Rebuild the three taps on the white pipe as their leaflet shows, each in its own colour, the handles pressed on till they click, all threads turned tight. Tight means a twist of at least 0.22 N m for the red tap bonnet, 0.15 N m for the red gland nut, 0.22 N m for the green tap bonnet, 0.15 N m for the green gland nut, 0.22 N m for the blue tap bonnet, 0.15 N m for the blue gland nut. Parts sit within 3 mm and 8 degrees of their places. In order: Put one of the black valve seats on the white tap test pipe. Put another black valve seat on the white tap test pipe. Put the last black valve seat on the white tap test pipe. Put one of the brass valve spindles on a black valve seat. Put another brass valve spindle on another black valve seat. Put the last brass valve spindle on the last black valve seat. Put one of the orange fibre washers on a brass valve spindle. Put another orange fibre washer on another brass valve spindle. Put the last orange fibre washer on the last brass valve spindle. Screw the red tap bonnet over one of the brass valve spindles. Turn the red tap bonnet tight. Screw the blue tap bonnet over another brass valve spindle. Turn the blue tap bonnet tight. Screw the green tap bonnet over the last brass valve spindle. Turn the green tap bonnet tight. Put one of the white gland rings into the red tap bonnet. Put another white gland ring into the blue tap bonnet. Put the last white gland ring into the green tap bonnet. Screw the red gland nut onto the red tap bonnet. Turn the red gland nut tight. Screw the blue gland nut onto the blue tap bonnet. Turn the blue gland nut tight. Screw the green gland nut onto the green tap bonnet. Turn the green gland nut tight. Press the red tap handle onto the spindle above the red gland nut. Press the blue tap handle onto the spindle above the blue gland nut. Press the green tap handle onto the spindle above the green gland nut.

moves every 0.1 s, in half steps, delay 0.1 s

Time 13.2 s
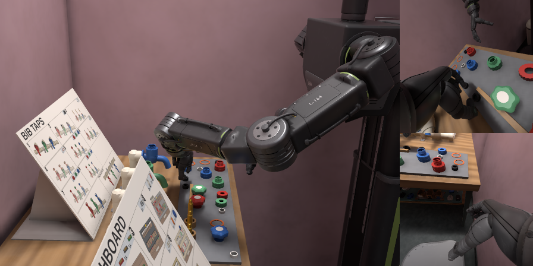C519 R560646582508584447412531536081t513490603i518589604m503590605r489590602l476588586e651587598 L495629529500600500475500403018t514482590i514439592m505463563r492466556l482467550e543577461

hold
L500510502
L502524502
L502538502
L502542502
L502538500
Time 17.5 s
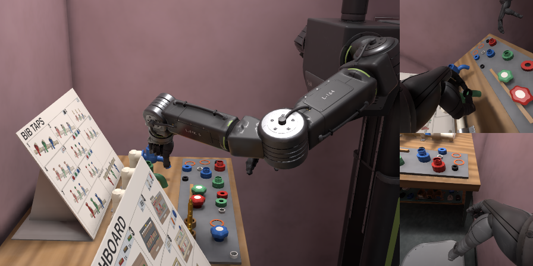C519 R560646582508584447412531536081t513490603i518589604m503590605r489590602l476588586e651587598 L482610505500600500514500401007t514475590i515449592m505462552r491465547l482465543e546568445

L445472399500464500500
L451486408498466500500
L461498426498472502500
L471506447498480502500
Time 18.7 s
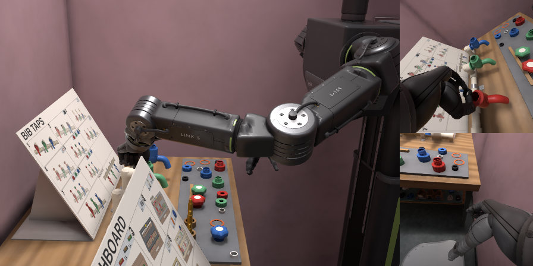C519 R560646582508584447412531536081t513490603i518589604m503590605r489590602l476588586e651587598 L468606481500600500544500410007t514475590i515449592m505462552r491465547l482465543e547564440

L502518502
L502526502
L502526502
L502520502
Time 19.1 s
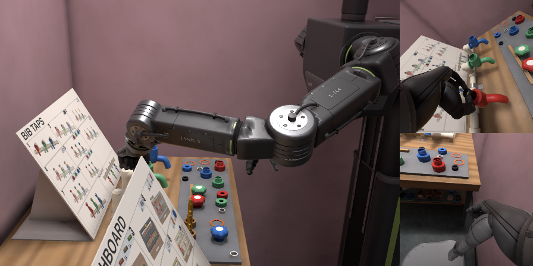C519 R560646582508584447412531536081t513490603i518589604m503590605r489590602l476588586e651587598 L468609481500600500544500410007t514475590i515449592m505462552r491465547l482465543e547565440

L502516502
L500508502
L500504502
hold
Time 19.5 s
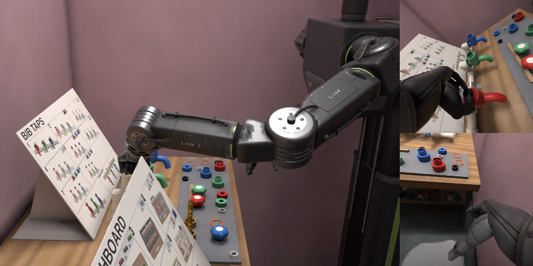C519 R560646582508584447412531536081t513490603i518589604m503590605r489590602l476588586e651587598 L468612481500600500544500410007t514475590i515449592m505462552r491465547l482465543e548566441

L502500502
L504500501
L504500499
hold
L502500498
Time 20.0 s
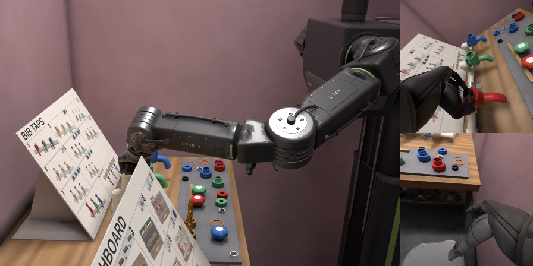C519 R560646582508584447412531536081t513490603i518589604m503590605r489590602l476588586e651587598 L468612481500600500544500410007t514475590i515449592m505462552r491465547l482465543e548566441

hold
L500498500
hold
L498498502
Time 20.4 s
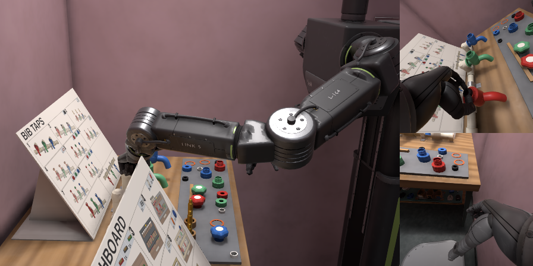C519 R560646582508584447412531536081t513490603i518589604m503590605r489590602l476588586e651587598 L468612481500600500544500410007t514475590i515449592m505462552r491465547l482465543e548566441

L501500504
hold
hold
Lt500495498i501505498
L504498499t500498499i500502499
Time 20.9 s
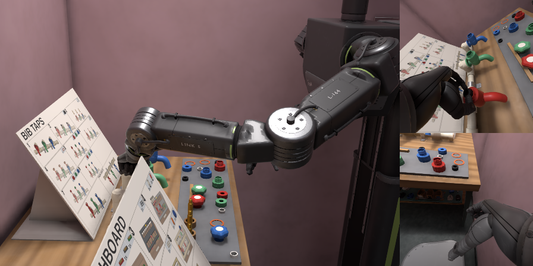C519 R560646582508584447412531536081t513490603i518589604m503590605r489590602l476588586e651587598 L468613481500600500544500410007t515475590i515449592m505462552r491465547l482465543e547566441

L504498499500502500500t500501500i500499500
Lt500502500i500499500
L502500502500500500500t500503500i500498500
Lt500503500i500498500
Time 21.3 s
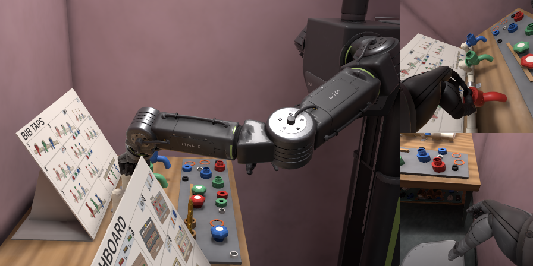C519 R560646582508584447412531536081t513490603i518589604m503590605r489590602l476588586e651587598 L468612481500600500543500410009t514476590i515447592m505462552r491465547l482465543e548566441

L500500502500500500500t499506501i499492500m500500502r500500501l500500501
Lt500504500i499492500m500501505r500501504l500501503
L502496500500500500500t500501500r500501503
L502484502i500499500m500500505r500501505l501502503
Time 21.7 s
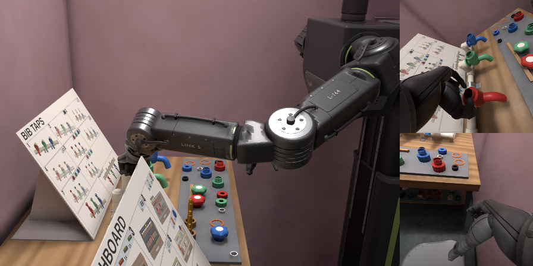C519 R560646582508584447412531536081t513490603i518589604m503590605r489590602l476588586e651587598 L468613481500600500543500410017t514482591i514441592m505462554r491465549l482465544e547566442

L502470500m500500505l501501503
L502452500i500501500r500500504
L502442500m500501503r500500502e496472489
L502446502r500500502l500500502
